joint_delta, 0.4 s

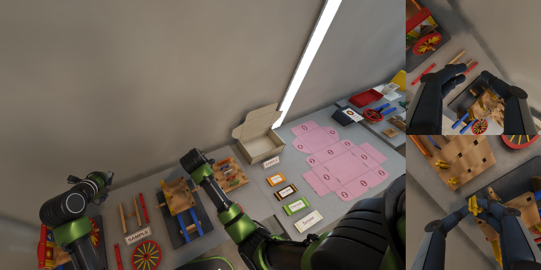R joints -26 5 99 -24 -71 -142, 522 -52 987, 0 0 -100, -98 19 0, 9, tips 0 -14 145, 12 14 147, -12 10 145. L joints 20 -16 138 29 -75 130, 443 298 1121, 32 14 -94, 84 -50 22, 26, tips 0 22 145, 12 -20 146, -12 -21 146. Torso joints 794. Base. Head -10 51. Camera 107 -13 1793, 61 -11 -78, -17 -98 0

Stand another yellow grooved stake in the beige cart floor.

R423562478462428555491t500503499i500493498m500499500 L500499501500500500499t500500500i500500500m500501500 B500500500
